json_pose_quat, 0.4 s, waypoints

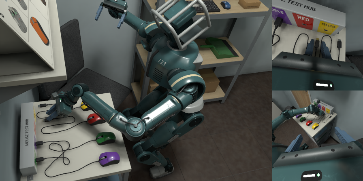R 340 -178 338, 53 63 -57, 79 -61 6, 110. L 677 112 39, 72 -1 -69, 0 -100 1, 25. Base. Camera 608 942 1051, -27 -64 -72, -95 29 10
{"right": {"position": [0.340, -0.178, 0.338], "rotation": [0.182, -0.787, -0.404, -0.429], "gripper": 0.110}, "left": {"position": [0.677, 0.112, 0.039], "rotation": [0.005, 0.919, 0.000, 0.394], "gripper": 0.025}, "base": [0.000, 0.000, 0.000]}

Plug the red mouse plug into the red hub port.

{"left": {"position": [0.684, 0.111, 0.018], "rotation": [0.005, 0.919, -0.001, 0.395]}}
